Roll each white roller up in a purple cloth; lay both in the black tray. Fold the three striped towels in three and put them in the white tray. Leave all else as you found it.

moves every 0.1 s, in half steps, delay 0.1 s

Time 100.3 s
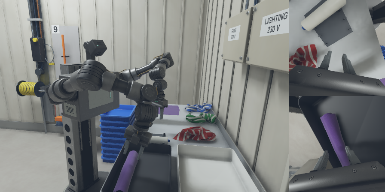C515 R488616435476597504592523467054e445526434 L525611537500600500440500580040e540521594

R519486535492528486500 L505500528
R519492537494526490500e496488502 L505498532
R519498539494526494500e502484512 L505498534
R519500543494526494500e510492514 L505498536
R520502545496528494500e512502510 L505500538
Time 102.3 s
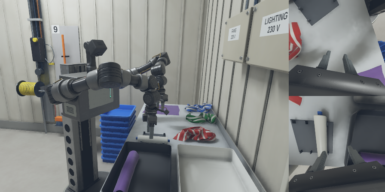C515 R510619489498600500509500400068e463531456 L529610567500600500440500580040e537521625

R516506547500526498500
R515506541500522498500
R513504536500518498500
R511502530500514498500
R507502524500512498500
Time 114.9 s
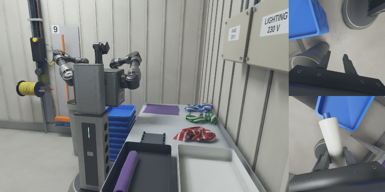C515 R428611721500600500587500549041e481522694 L356610716500600500449500414040e300521701

B567500500
B565500500
B560500500
B555500500
B546500500
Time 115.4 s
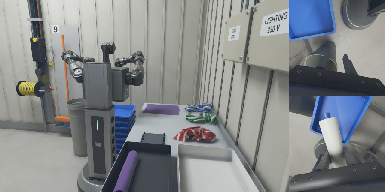C515 R435611754500600500587500549041e487522727 L363611749500600500449500414040e307521734

B537500500
B528500500
B518500500
hold
hold
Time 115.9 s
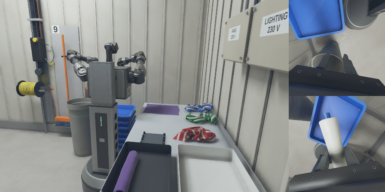C515 R437611767500600500587500549041e490522740 L365611762500600500449500414040e309521747

hold
hold
hold
hold
B500500498
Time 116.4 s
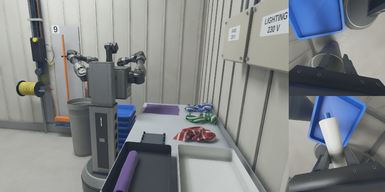C515 R437611767500600500587500549041e490522739 L365611762500600500449500414040e309521747

B500500493
B500500484
B500500475
B500500467
L504500500 B500500459
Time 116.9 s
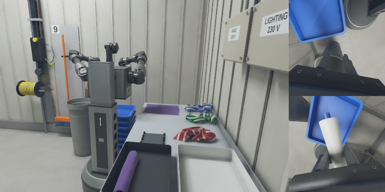C515 R445611765500600500591500542041e496522735 L373610765500600500443500418040e316521754

R502498498 B500500452
B500500445
L502498500 B500500439
R502498498 B500500433
R502498498 B500500428
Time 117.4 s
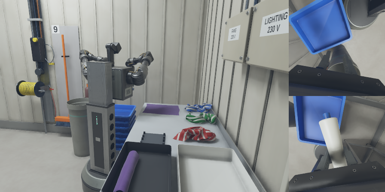C515 R469611758500600500597500523041e513522717 L399610773500600500427500431040e341521774

B500500424
B500500421
B500500418
B500500417
L500500498 B500500416
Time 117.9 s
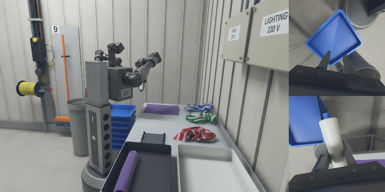C515 R499611739500600500600500493041e529522687 L436610774500600500410500456040e381521792

B500500415
B500500417
B500500420
B500500421
B500500425
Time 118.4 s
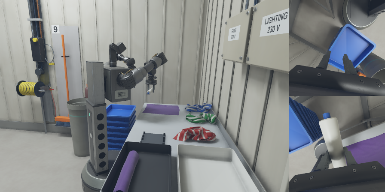C515 R523611711500600500593500463041e535522653 L473611763500600500401500485040e426521797

B500500429
B500500434
B500500440
B500500447
B500500454
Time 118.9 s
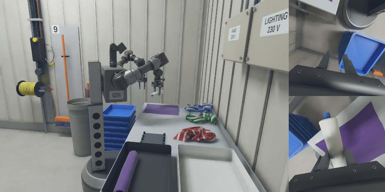C515 R535611685500600500582500442041e533522626 L499610748500600500400500508040e461521792

B500500461
L498498502 B500500470
R498498502 B500500478
B500500486
L498500502 B500500494
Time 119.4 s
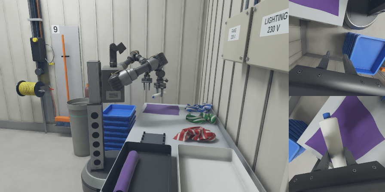C515 R538611673500600500575500434041e530522614 L509610739500600500402500519040e476521787

R500498502
hold
L498500500
hold
hold
hold
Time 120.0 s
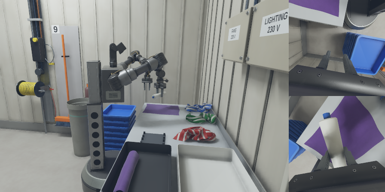C515 R538611673500600500575500434041e530523614 L509610739500600500402500519040e476521787

R498500498500496500500 L500502494
R498504496500492500500 L502504490
R498510492500486500500 L504506486
R496516490500480500500 L507506484500498500500
R494520488500474500500 L507508480
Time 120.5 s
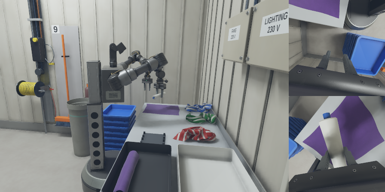C515 R537613672500600500581500441041e531523614 L510612737500600500402500519040e479521785

R494522486500470500500 L507508478
R495526484500468500500 L507510478
R493528484500466500500 L507510478
R493530484500468500500 L507510476500498500500
R495530484500470500500 L507510476
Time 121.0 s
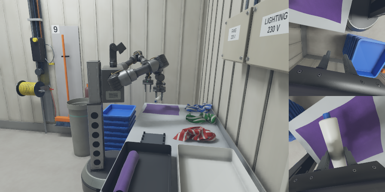C515 R536620668500600500594500466041e533526611 L511614731500600500402500518040e484522781

R494528486500472500500 L509510476
R496526488500476500500e504508498 L509510474500498500500
R496526492500484500500e504510500 L509510474
R496524494500488500500e504512502 L507512474
R498522496e504514502 L509510476
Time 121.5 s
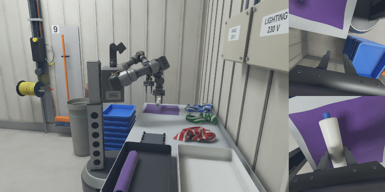C515 R535627665500600500599500484041e534530610 L514617725500600500401500517040e491523776

R500520498e504514504 L509510476
R500520500e504514504 L507510476500498500500
R500520502 L507510476
R500520500 L507508478
R498518500 L507508480
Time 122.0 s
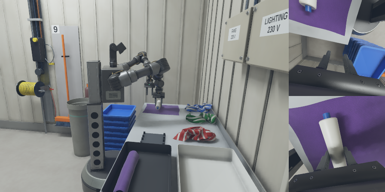C515 R535633665500600500599500485041e535534611 L516620719500600500401500516040e496524771

R498516500 L507508482
R500514500 L505508482500498500500
R500510498 L504506486
R500506498 L504504488
L502502492
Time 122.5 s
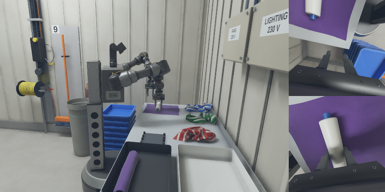C515 R535637665500600500599500485041e536536612 L518621715500600500401500515040e500525767

hold
hold
hold
R500500500500500500522
hold
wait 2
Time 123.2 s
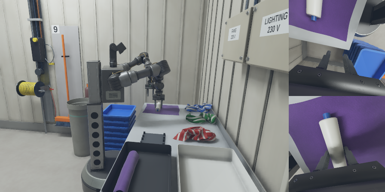C515 R535637665500600500599500485059e536536612 L518622715500600500401500515040e500525767

hold
hold
hold
hold
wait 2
R500494500
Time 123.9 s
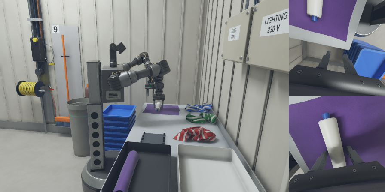C515 R535637665500600500599500485063e536536612 L518622715500600500401500515040e500525767

R500486500
R500474500 L500502498
R498466498
R498462498 L498502496
R498462498 L498502496
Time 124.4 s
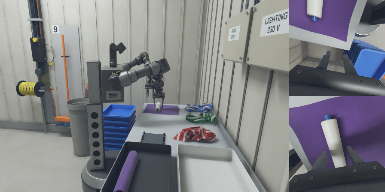C515 R535630665500600500599500485063e535532610 L518622714500600500401500515040e500525766

R500470500 L498502494
R500478498 L500502494e502494494
R500488498 L500502496
hold
hold
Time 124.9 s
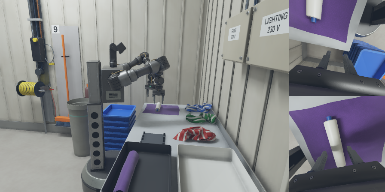C515 R535625665500600500599500485063e534529609 L517623713500600501401500515040e501525765

hold
R492498498500500500495 L498500498
R484498491e496488496 L498502496
R472498485e498488490 L498504492
R463498481500500500495 L498506488
R453498476 L497508482
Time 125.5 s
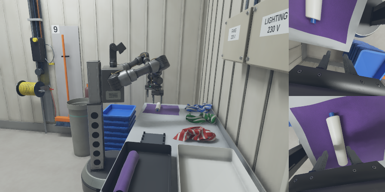C515 R530625662500600500599500485054e534527608 L517623712500600500401500515040e502525764

R449498474500500500495 L497512478
R447498474 L495512474
R449498476500500502495 L495514472
R457500480 L493516470
R465500485500500502496 L495518466
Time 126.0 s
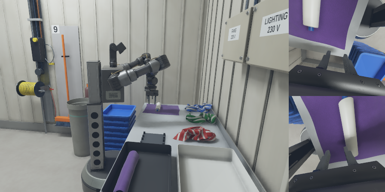C515 R517625656500600500599500485044e534526605 L516627705500600500401500515040e507528758

R472504487 L493518464
R478506489 L493516464
R480512491e498502508 L493516464
R482518493 L493518464
R484524493 L493518466
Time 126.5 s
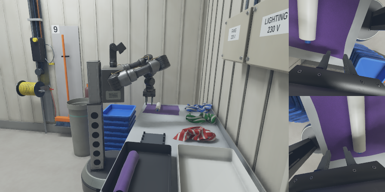C515 R512627653500600500599500485040e534527605 L514631696500600501401500515040e513531749

R484526493500500500500 L495516468
R486526494 L495514468e513504464
R488526496 L493514472
R490524496 L495512476
R492520496 L497510482
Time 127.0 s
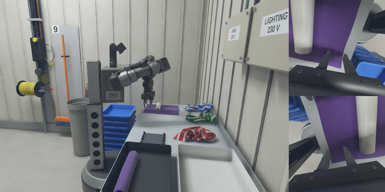C515 R508634652500600500599500485040e536532608 L513635688500600501401500515040e516534740

R494516498 L498506486
R496512500 L498504492
L498502496
hold
hold
R500502500 L500502500
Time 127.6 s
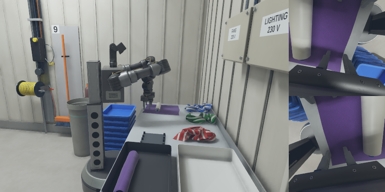C515 R508636652500600500599500485040e536534609 L513636686500600500401500515040e517535738

R500504498 L502504500
R498508498 L502508500
R500510500 L502508500
R500510500 L500510500
R500508500 L500508500
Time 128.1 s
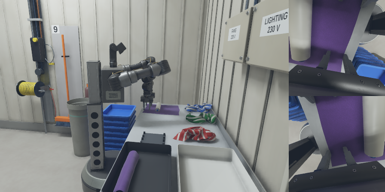C515 R508638652500600500599500485040e537536609 L513638686500600500401500515040e518536738

R500508500 L500508500
R500506500 L502506498
R500504500
hold
hold
R500504500500500500497 L500504500500500500497
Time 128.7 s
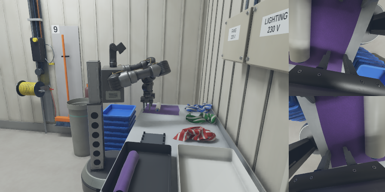C515 R507639652500600500599500485040e537537609 L513639686500600500401500515040e518537738

hold
L500504500500500500497
R500504500500500500497
L502504500500500500497
R500504500500500500497
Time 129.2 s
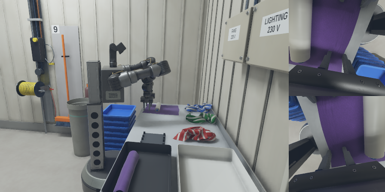C515 R507639652500600500599500485036e537537609 L513639686500600500401500515032e518537738

L500504500500500500497
R502504500500500500497
L500504500500500500497
R500504500500500500497
L502504500500500500497
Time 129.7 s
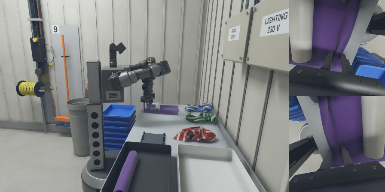C515 R507639652500600500599500485028e537537609 L513639686500600500401500515026e518537738

R500504500500500500497
L500504500500500500497
R502504500500500500497
L500504502500500500497
R502504500500500500497
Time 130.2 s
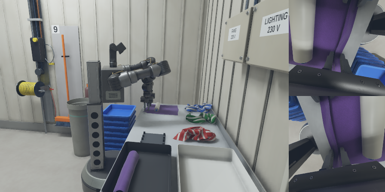C515 R507639652500600500599500486022e537537609 L513639686500600500401500515018e518537738

L502504500500500500497
R500504500500500500497
L500504500500500500497
R500504500500500500497
L500504500500500500497
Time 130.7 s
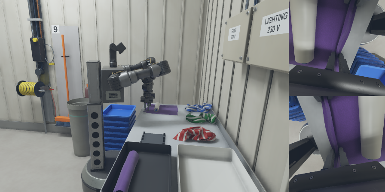C515 R507639652500600500599500486014e537537609 L513639686500600500401500515013e518537738

R500504500500500500497
L500504500500500500497
R502504500500500500497
hold
R502504500500500500497
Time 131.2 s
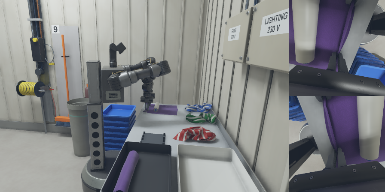C515 R507639652500600500599500486008e537537609 L513639686500600500401500515007e518537738

hold
hold
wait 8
R500504500500500500497 L502504502500500500497
hold
hold
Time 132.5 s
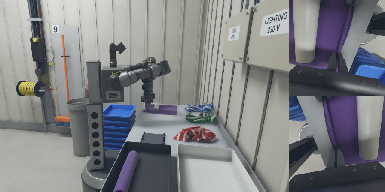C515 R507639652500600500599500486003e537537609 L513639686500600500401500515006e518537738

L500504500500500500497
hold
hold
hold
hold
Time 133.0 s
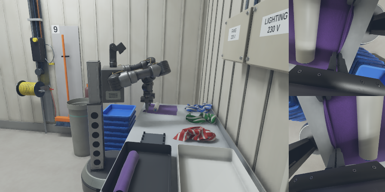C515 R507639652500600500599500486002e537537609 L513639686500600500401500515006e518537738

hold
R502502500 L502500500
R502496498 L502496500
R506490498 L504490500
R506482498 L506482500
R508478498 L506478500
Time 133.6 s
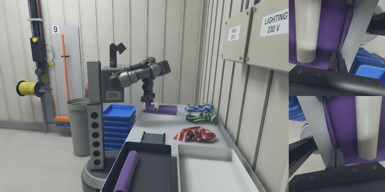C515 R508638652500600500599500486002e537535608 L514638686500600500401500515005e517536738

R508478498 L506478500
R510478498 L508478498
R512478498500500502500 L510476498500500502500
R512476496500500506500 L514478498502500506500
R514476496500502508500 L514478498502500508500
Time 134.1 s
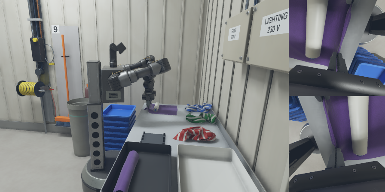C515 R511632651499600501599501486002e536531604 L516632686499600500401499515005e516531739

R516478497502500508500e497480474 L516478497502500508500
R518480497502500508500e499486474 L518480497502500508500
R518482497502500510500 L520482497502500508500
R520484497502500510500 L520484497502500510497
R524486497502500512500 L524484495502500512500
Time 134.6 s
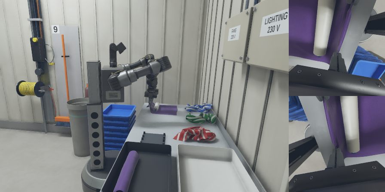C515 R515626651491600502599509486002e537528596 L521626685492600501401491515002e515529738

R526486497502500512500 L526486495502500514500
R526490495502500514500 L526490497504500514500
R524494495502500514500 L524494497504500514500
R524498495502500514500 L524498497504500514500
R524500497504500514500 L524502497502500514500
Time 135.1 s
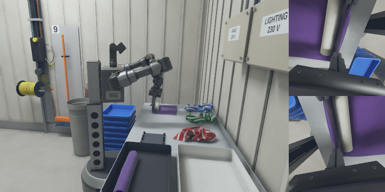C515 R522624650479598503597521486002e538530590 L527624684479598503403479514002e517529732

R522502497503500516500 L522504497502500514500
R520504497503500516500 L520504497504500514500
R520506497502500514500 L520504497504500514500
R518506497502500512500 L518506497502500512500
R516506497502500512500 L516506499502500512500
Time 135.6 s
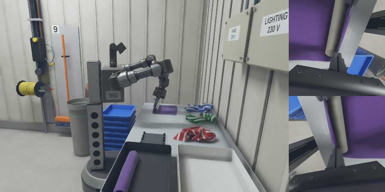C515 R527625649467594505593534486002e539534588 L533625683467594505407466514002e519532723

R516506499502500512500 L516506499502500512500
R514506498502500512500 L516506497504500512500
R514506496502500510500 L514506496504500510500
R512506496502500508500 L512506496502500508500
R512504498502500508500 L510506498502500508500
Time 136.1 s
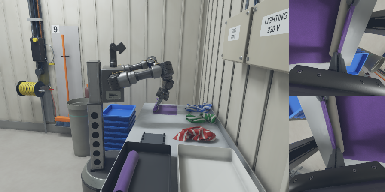C515 R531626648457590507589543487002e540537588 L537626683457590507411457513002e520535713

R508504500500500506500 L508504500
R506504500500500504500 L506502500500500504500
hold
hold
hold
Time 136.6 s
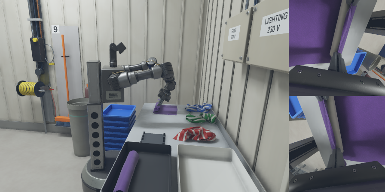C515 R533627648454588507587547487002e540539589 L538627683454588507412453513002e520537709

hold
R500500498500500500540 L500500500500500500540
R500500498500500500540 L500500500500500500540
R500500500500500500540 L500500500500500500540
R500498500500500500540 L500500500500500500540
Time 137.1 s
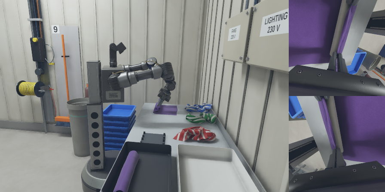C515 R533627648454588507587547487011e540539589 L538627683454588507412453513020e520537709

R500498500500500500537 L500500500500500500529
hold
hold
hold
hold
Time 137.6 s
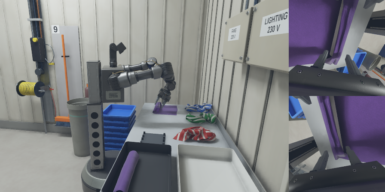C515 R533627648454588507587547487056e540538589 L538627683454588507412453513056e520537709

R502500500 L502500500
hold
R502500500 L502500498
R502500500
hold
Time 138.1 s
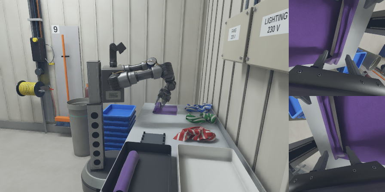C515 R534627648454588507587547487056e540538590 L539627682454588507412453513056e520537708

hold
hold
R500502500498500496500 L500502502500500496500
R500504500498500488500 L502504500498500488500
R502506500497500480500 L502506500497500480500
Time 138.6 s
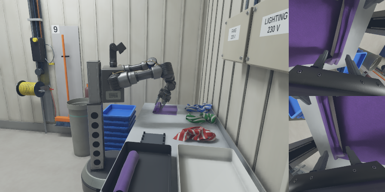C515 R534627648457590506589544487056e540538589 L539628682457590507411456513056e520537711

R502506500497500474500e494478498 L502506500495500474500
R502506500495500472500 L502506500495500472500
R504504500497500474500 L504504500497500474500
R506504500497500480500 L506502498497500480500
R508502498498500486500 L508500498496500486500e495490518
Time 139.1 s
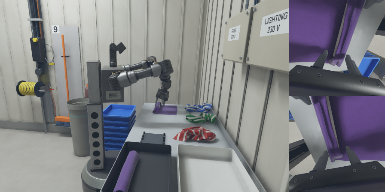C515 R535629648477597504596523486056e539534590 L540629682477597504404477514056e519534724

R508500498498500490500 L508500498498500490500
R508500498 L508500498
R506502498500500502500 L508502498500500502500
R506504498502500510500 L508504500502500510500
R508506498503500516500 L506508500501500516500
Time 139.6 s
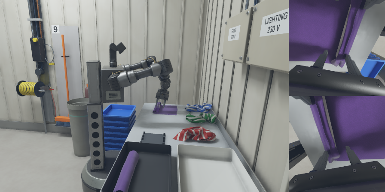C515 R537629648479598503597521486056e539534590 L542629682479598503403479514056e519534723

R508506498503500518500 L508508498501500518500
R510506498502500512500 L510506496502500512500
R512508498500500506500 L512506496502500506500
R514508496500500502500 L512506498
R516506497 L516506499
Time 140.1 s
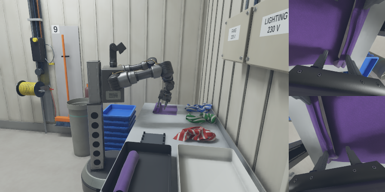C515 R540631647470595504594530486056e540537590 L545631682470595504406470514056e521537715

R518502497500500498500 L518502497500500498500
R518500499498500494500 L518500497500500494500
R516500499498500488500 L516500499498500488500
R514500498498500486500 L514500498496500486500
R510500498499500484500 L512502498497500484500
